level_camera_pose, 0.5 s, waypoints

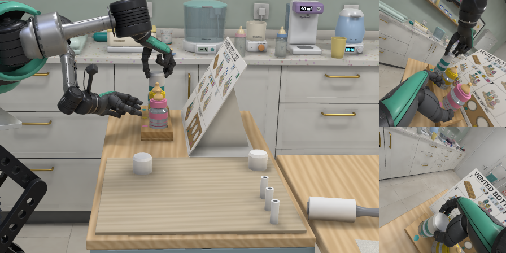R -95 487 1990, -1 100 3, 89 0 45, 44, tips 15 17 124, 24 76 125, 6 76 125, -10 43 56, -22 42 51. L -144 553 1814, 93 36 9, 9 0 -100, 66, tips 15 -6 124, 24 -87 126, 7 -88 125, -10 -40 66, -22 -39 59. Base. Camera 642, 1 32 95, 100 -2 0
R476622747499600503589500545044t500500500i500500500m500500500r500500500l500500500 L464638703593536509509500400066t500500500i500500500m500500500r500500500l500500500 B500500500

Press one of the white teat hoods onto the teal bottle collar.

R476622748499600503589500545061t500491500i500508500m500509500r500499503l500499503 Ll500500499
